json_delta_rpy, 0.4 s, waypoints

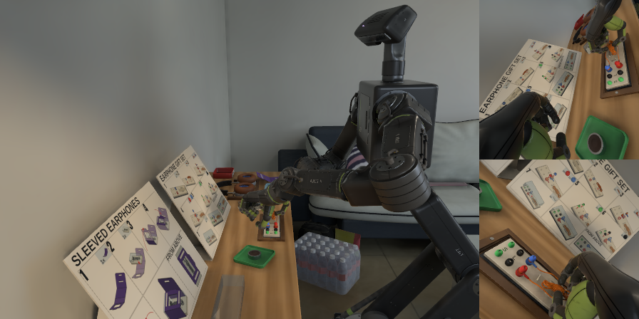R 399 -41 26, 15 -5 -99, 98 16 14, 3, tips 18 33 106, 18 59 108, 7 44 69, -10 41 61, -22 40 55. L 436 222 109, 34 0 -94, -62 75 -22, 7, tips 18 -31 107, 18 -63 108, 6 -43 74, -10 -40 66, -21 -40 59. Base. Camera 310 1217 567, 15 -96 -25, -99 -15 -3

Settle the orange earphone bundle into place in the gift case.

{"right": {"position": {"x": -2.7, "y": -1.1, "z": -1.5}, "rotation": {"roll": 2.2, "pitch": 0.8, "yaw": -5.2}, "grip": 0.00, "thumb": {"thumb_x": 0.0, "thumb_y": 1.8, "thumb_z": -0.7}, "index": {"index_x": -0.1, "index_y": -1.9, "index_z": -0.9}, "middle": {"middle_x": 0.0, "middle_y": 0.0, "middle_z": -0.1}, "ring": {"ring_x": -0.1, "ring_y": 0.1, "ring_z": -0.1}, "little": {"little_x": 0.3, "little_y": 0.0, "little_z": -0.1}}, "left": {"position": {"x": -0.3, "y": -0.4, "z": 0.2}, "rotation": {"roll": 0.1, "pitch": 0.0, "yaw": 0.0}, "thumb": {"thumb_x": 0.1, "thumb_y": -0.1, "thumb_z": 0.3}, "index": {"index_x": 0.0, "index_y": -0.1, "index_z": 0.0}, "middle": {"middle_x": 0.0, "middle_y": 0.0, "middle_z": 0.1}, "ring": {"ring_x": -0.1, "ring_y": 0.0, "ring_z": -0.4}, "little": {"little_x": 0.3, "little_y": 0.0, "little_z": 0.0}}, "base": {"forward": 0.1, "left": 0.0, "turn_left": 0.0}}
